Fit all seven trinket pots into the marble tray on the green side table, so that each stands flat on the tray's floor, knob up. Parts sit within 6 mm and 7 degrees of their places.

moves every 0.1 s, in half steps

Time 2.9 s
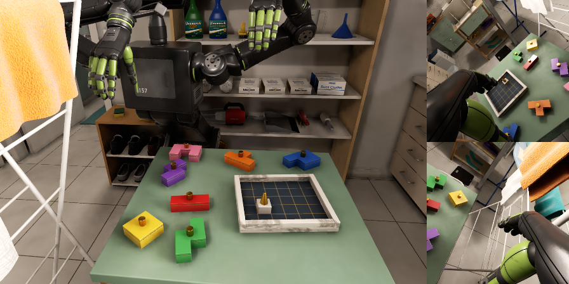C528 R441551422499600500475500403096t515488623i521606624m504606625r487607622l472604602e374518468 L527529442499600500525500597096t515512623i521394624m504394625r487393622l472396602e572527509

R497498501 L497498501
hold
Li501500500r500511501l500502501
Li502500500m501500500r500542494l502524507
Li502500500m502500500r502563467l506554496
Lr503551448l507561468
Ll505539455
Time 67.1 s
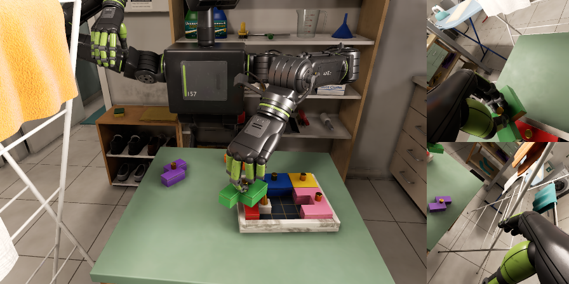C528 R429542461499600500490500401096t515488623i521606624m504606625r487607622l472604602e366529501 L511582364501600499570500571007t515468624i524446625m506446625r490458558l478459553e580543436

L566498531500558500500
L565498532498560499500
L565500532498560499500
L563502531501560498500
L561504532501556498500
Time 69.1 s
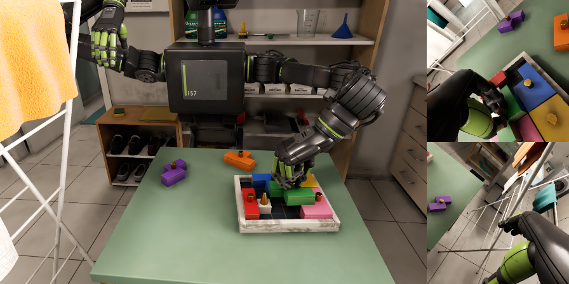C528 R429542460499600500490500401096t515488623i521606624m504606625r487607622l472604602e366529501 L538592376503600496600497493007t515468624i524446625m506446625r490458558l478459553e591554440

L499506502t500493498i500503499r499499499
L501506503
L501506503
L501506503
L499506502
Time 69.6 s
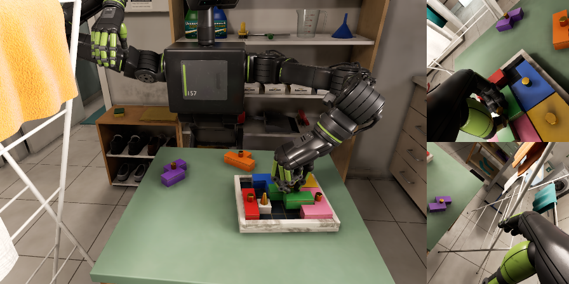C528 R429542461499600500490500401096t515488623i521606624m504606625r487607622l472604602e366529501 L538594376503600496600497493007t515468624i524446625m506446625r489458557l478459552e591556440

L500506500
L501506503
L502506504499502502500
L502506504
L502504504
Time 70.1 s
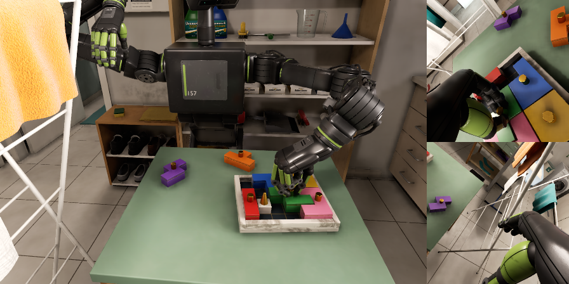C528 R429542461499600500490500401096t515488623i521606624m504606625r487607622l472604602e366529501 L539597376502600496600498492007t515468624i524446625m506446625r489458557l478459552e592557440

L502504504
hold
L501498503500502500500
hold
hold
L502500501500498500500t500495499
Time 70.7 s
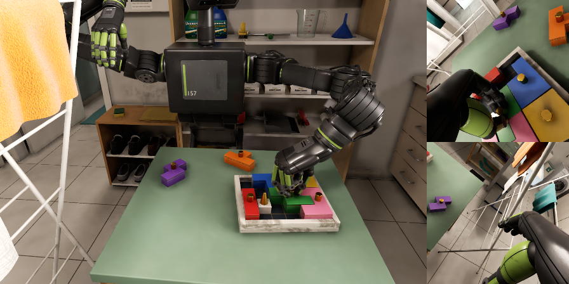C528 R429542460499600500490500401096t515488623i521606624m504606625r487607622l472604602e366529501 L539597376502600496600498491007t515468624i524446625m506446625r489458557l478459552e592557440

L502500501500496500500t500498500i500501500m500501500
Lt500501500i500499500m500499500
Lt500503500i500496500m500497500
Lt500505500i500494500m500495500
hold
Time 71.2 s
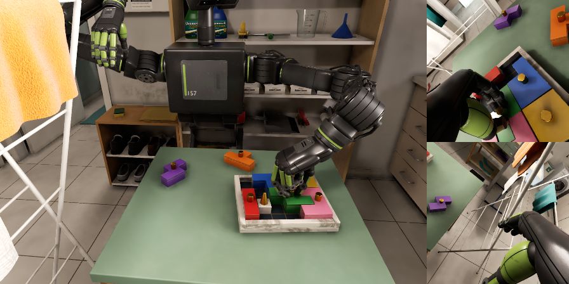C528 R429542461499600500490500401096t515488623i521606624m504606625r487607622l472604602e366529501 L539597376502600496600498493012t515471624i524444625m506443625r489458557l478459552e592557441

L499498502t500502500m500497500
Li500497501
L499488502
L498476503t500497500i501497501
L496460509i500495500m500496500r500500502l500500502e502478504
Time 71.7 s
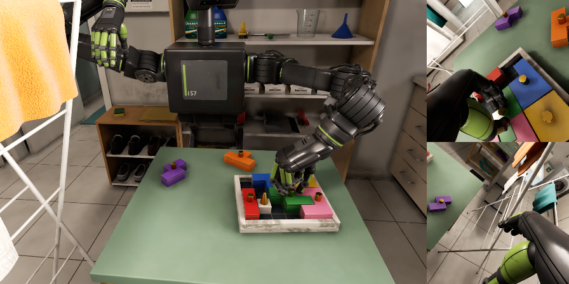C528 R429542460499600500490500401096t515488623i521606624m504606625r487607622l472604602e366529501 L539595376502600496600498493017t515472624i524440626m506441625r489458557l478459552e592557441

L490452522t500502500i500492499m500491500r500500503
L480458547t500505500i499492499m500491500r500502506l501502503
L468474568502502501500l501502503
L461490582r500500503l500500503
L457500592503502502500r500500502l500500503e535498531
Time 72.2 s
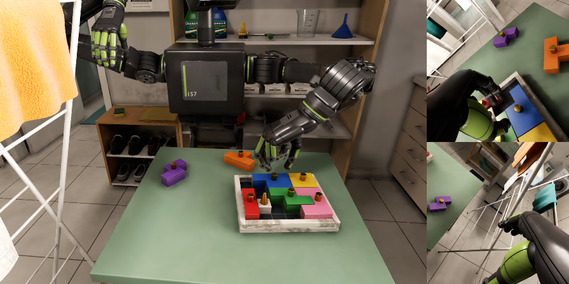C528 R429541461499600500490500401096t515488623i521606624m504606625r487607622l472604602e366529501 L532587390502600497600498492030t514475624i524431625m506431625r490459563l478461557e598553446

L456504596503502502500r500500502
L454504595503504502500l501501502
L454508595
L457510592502502501500
L462518581503502502500e509502511
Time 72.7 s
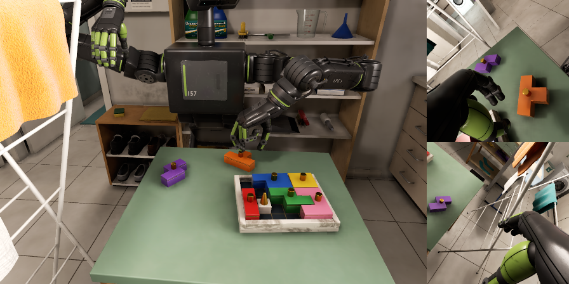C528 R429542461499600500490500401096t515488623i521606624m504606625r487607622l472604602e366529501 L520590416501600498599499490030t514476624i524431625m506431625r490459565l479461559e605554453

L469524563e506498509
L481524538e504504505
L492520519
hold
L502504501
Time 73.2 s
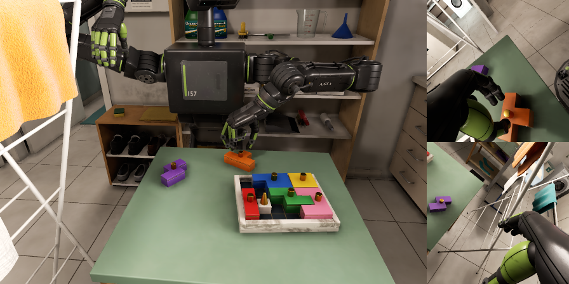C528 R429541461499600500490500401096t515488623i521606624m504606625r487607622l472604602e366529501 L516595426500600500599500489030t514476624i524431625m506431625r490459566l479461559e606555454

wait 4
L500500500
hold
hold
hold
L500504500t501496500i500503500m500503500
L500510500m500505500
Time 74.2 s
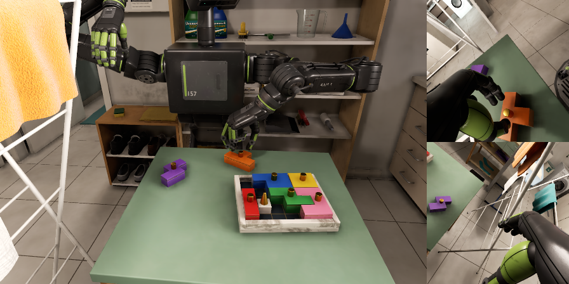C528 R429541461499600500490500401096t515488623i521606624m504606625r487607622l472604602e366529501 L516596425500600500599500489029t515475624i524431625m506431625r490459566l479461559e606555454

L500516500t500496500i500503500
L500520500t500496500i500503500m500505500
L500518500i500503500m500505500
L502512501t500497500i500503500m500505500
L501506503t500497500i500503500m500505500
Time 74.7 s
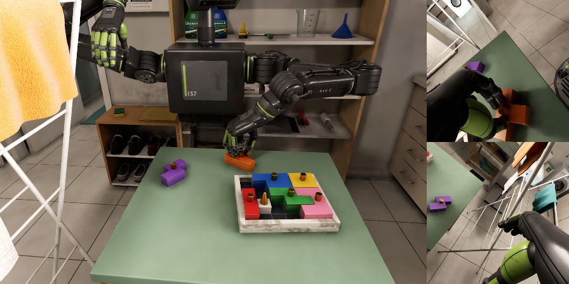C528 R429542461499600500490500401096t515488623i521606624m504606625r487607622l472604602e366529501 L516601425500600500599500489016t515469624i524436625m506440625r490459566l479461559e607557454

Lt500497500i500503500m500505500
Lt500496500i500503500m500505500
Lt500502500i500503500m500505500
Li500504501m500505500
Lm500500499
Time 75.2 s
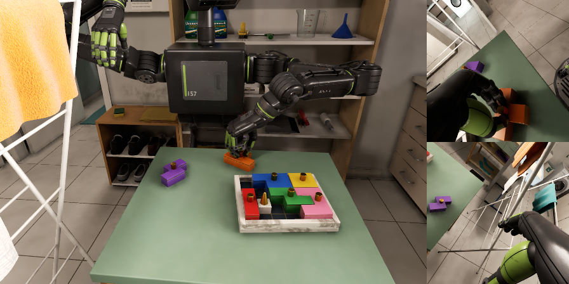C528 R429542461499600500490500401096t515488623i521606624m504606625r487607622l472604602e366529501 L516601425500600500599500489010t515469624i524441625m506446626r490459566l479461559e607557454

Li500505500
Li500507499
hold
Lt500496499i499501499m500501500
L500496500t501493499i499500499r500500498l500499498
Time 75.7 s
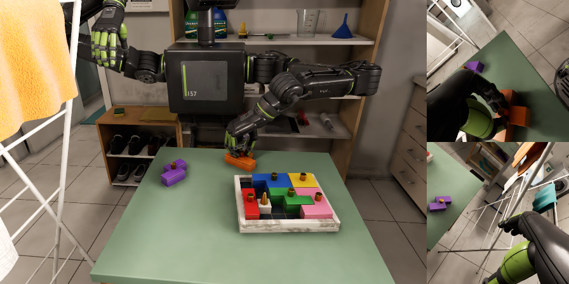C528 R429542461499600500490500401096t515488623i521606624m504606625r487607622l472604602e366529501 L516601425500600500599500489010t515470624i524446625m506445625r490459566l479461559e607557454

L500486500r500500497
L500472500t501496499i499503499l501500497
L502452497i499505499m500502499r500500497l501500498
L502434489500496500500l500500498
L508432471501490498500t500496499r500499498e495468497
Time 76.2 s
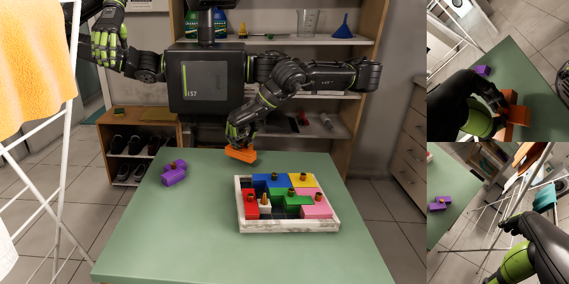C528 R429541461499600500490500401096t515488623i521606624m504606625r487607622l472604602e366529501 L516591424500600500600500490008t515468624i524445626m506446625r490459562l479460556e606554454

L515444450500482500500t501494499r500499498l500499498
L522462425500474500500t501493499r500499498
L527478404500468500500i499505498m500502499r500499498l501499498
L529490394500464500500t501493498m500503499r500499498
L531498395500462500500e482492483
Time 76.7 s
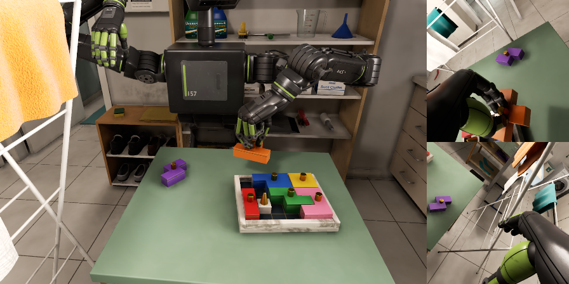C528 R429542461499600500490500401096t515488623i521606624m504606625r487607622l472604602e366529501 L522582402500600500599500516007t515468624i524445626m506447624r490458559l479459553e603550451

L531500395500462500500l500500499
L531498395500464500500
L528500396498464499500
L526504402498466499500
L523514421498472499500e471498478
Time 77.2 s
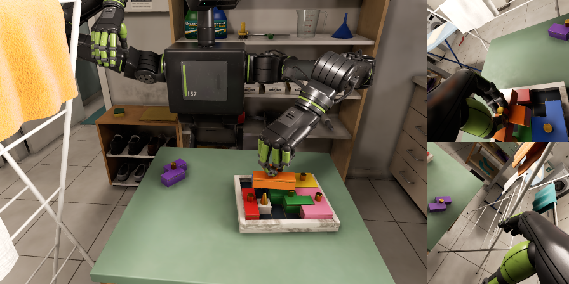C528 R429542461499600500490500401096t515488623i521606624m504606625r487607622l472604602e366529501 L529583374500600501588500548007t515468624i524445625m506447625r490458558l478459552e594549443

L517522444498480499500e478502483
L508526471e492508494
L503526492
L502514501
L501502503
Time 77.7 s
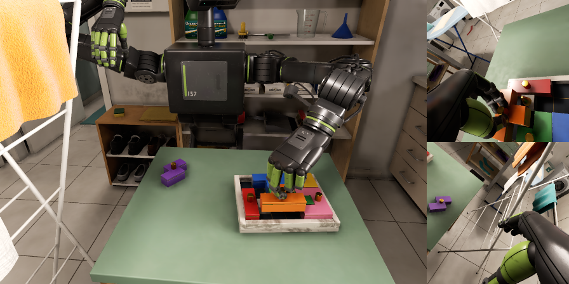C528 R429542461499600500490500401096t515488623i521606624m504606625r487607622l472604602e366529501 L532589366500600500583500555007t515468624i524445625m506447625r490458558l478459552e592551441

hold
hold
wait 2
L499496504
hold
hold
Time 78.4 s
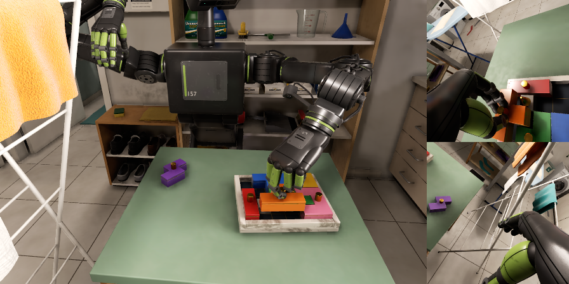C528 R429542460499600500490500401096t515488623i521606624m504606625r487607622l472604602e366529501 L531589366500600500583500555007t515468624i524445625m506447625r490458558l478459552e592551441

hold
L501498503497498501500
L499500504494496501500
L501502506493498500500
L501504506
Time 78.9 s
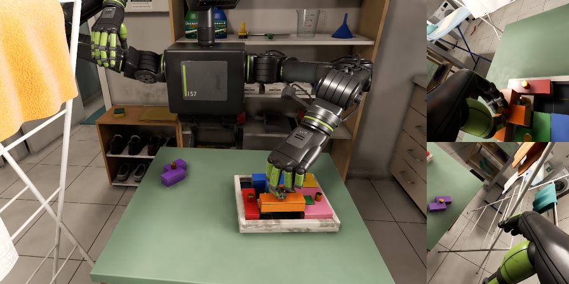C528 R429542460499600500490500401096t515488623i521606624m504606625r487607622l472604602e366529501 L531589366500600498583502556007t515468624i524445625m506447625r490458558l478459552e594551443

L501506503
L499506502
L499506502
L501506503
L502506501
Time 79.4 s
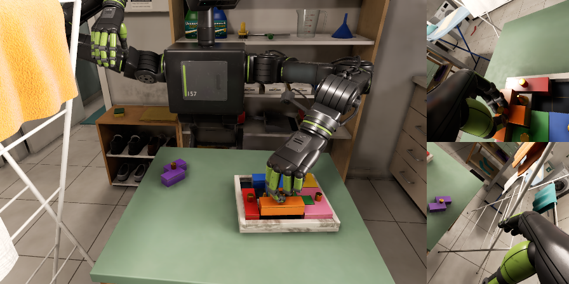C528 R429542460499600500490500401096t515488623i521606624m504606625r487607622l472604602e366529501 L531592367500600497583502556007t515468624i524445625m506447625r490458558l478459552e594552443

L501506503
L501506503
L501506503
L499506502
L499506502
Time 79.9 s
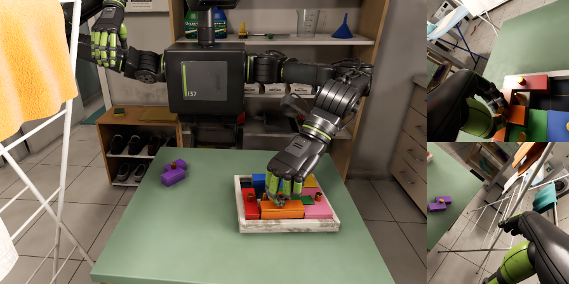C528 R429542460499600500490500401096t515488623i521606624m504606625r487607622l472604602e366529501 L531594367500600496583502556007t515468624i524445625m506447624r490458558l478459552e594553443

L501506503t502492498m500501499r500500499
L501506503
L502506501
L500504500
L499502502
